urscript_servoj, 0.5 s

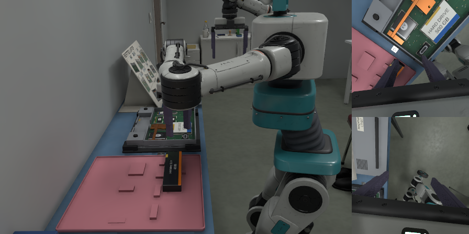R joints 140 86 -110 124 -69 112 -65, 299 -379 219, 0 0 -100, -96 -29 0, 128. L joints 82 54 -79 127 89 -96 46, 355 199 82, 1 -1 -100, -45 -89 1, 68. Torso joints 355. Base. Camera 19 1152 503, 32 -88 -35, -94 -32 -4
servoj([2.4504, 1.4955, -1.9271, 2.1664, -1.2065, 1.9593, -1.1306]) # right
rq_move(0) # right
servoj([1.4315, 0.9456, -1.3720, 2.2226, 1.5571, -1.6738, 0.7975]) # left
rq_move(119) # left
set_torso([0.355])
set_base([0.000, 0.000, 0.0000])

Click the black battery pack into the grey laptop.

servoj([1.3864, 1.3828, -1.3221, 2.3646, 1.5182, -1.6273, -0.1255]) # left
